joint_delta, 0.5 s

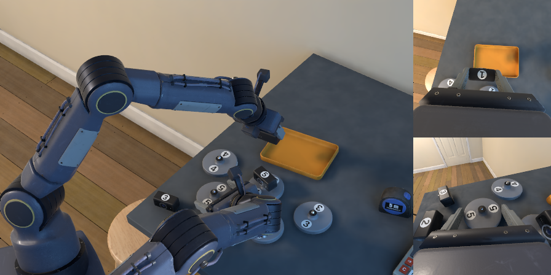R joints -26 79 0 61 52 59 61, 459 260 889, -37 80 -48, 91 42 0, 89. L joints -23 43 -41 82 -19 38 51, 617 341 987, 34 36 -87, 71 -70 -1, 59. Torso joints 525. Camera 357 -824 2162, 7 71 -70, 97 -20 -11

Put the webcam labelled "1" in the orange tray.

R500502499497499501503515 L589594565358530510442488
